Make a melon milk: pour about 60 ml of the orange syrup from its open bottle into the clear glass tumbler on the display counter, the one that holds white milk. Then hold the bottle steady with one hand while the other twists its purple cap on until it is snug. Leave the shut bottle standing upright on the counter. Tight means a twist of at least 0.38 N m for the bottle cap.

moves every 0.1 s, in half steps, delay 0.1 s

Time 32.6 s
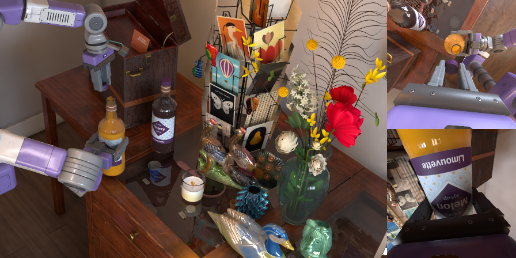C539 R457819631535498594406501535086e448762528 L450772633509599494449500414032e373702615

R469510531500490500500e500526528 L497522498
R483510514e499520518 L497524498
R494506503e499514511 L499518497
Re499512506 L498510499
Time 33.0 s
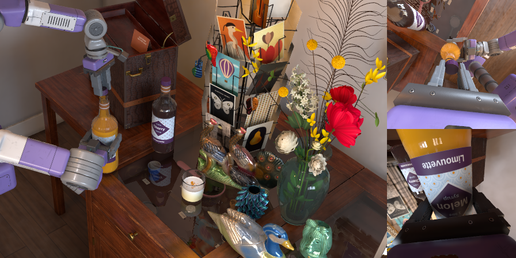C539 R452823636529499596404501529086e448767533 L450777633509599495449500414032e374703615

R498494499504500500500 L498502499
hold
R500492500
hold
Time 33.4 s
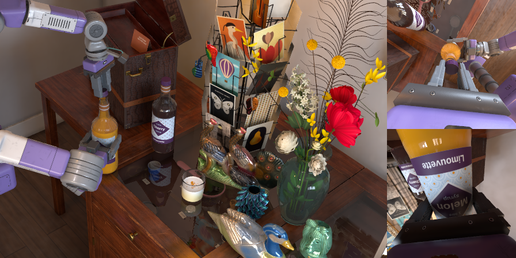C539 R452824636529498596404500529086e448768534 L450778633509599495449500414032e374703615

R500492500501500498500
hold
hold
hold
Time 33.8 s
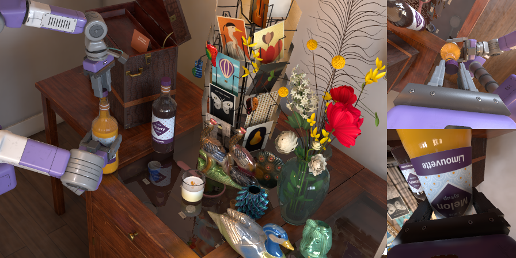C539 R452823636529498596404501529086e448768534 L450778632509599495449500414032e374703615

hold
hold
hold
hold
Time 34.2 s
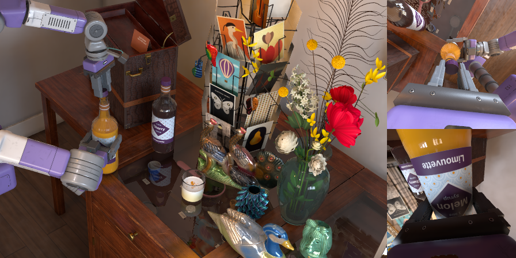C539 R452823636529498596404501529086e448768534 L450778632509599495449500414032e374703615

hold
L499506502
L499512506
L499514506
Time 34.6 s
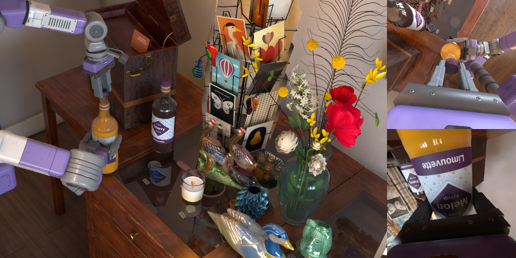C539 R452823636529498596404501529086e448768534 L450779633509599495449500414032e374703615

L499510502
L498506499
L499504497
L502504497
